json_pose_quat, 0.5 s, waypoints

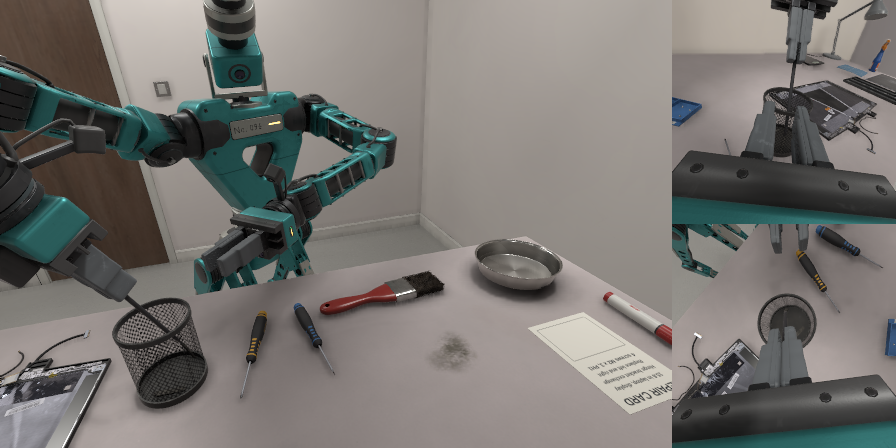R 444 -450 173, -16 43 -89, 95 32 -1, 5. L 427 -321 134, 22 -97 -8, -98 -22 0, 22. Camera 846 -504 369, -64 65 -41, 73 68 -7
{"right": {"position": [0.444, -0.450, 0.173], "rotation": [0.197, -0.568, -0.788, -0.132], "gripper": 0.005}, "left": {"position": [0.427, -0.321, 0.134], "rotation": [0.424, 0.575, -0.460, 0.528], "gripper": 0.022}}

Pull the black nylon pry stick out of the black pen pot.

{"right": {"position": [0.441, -0.441, 0.173], "rotation": [0.196, -0.578, -0.781, -0.135], "gripper": 0.000}}
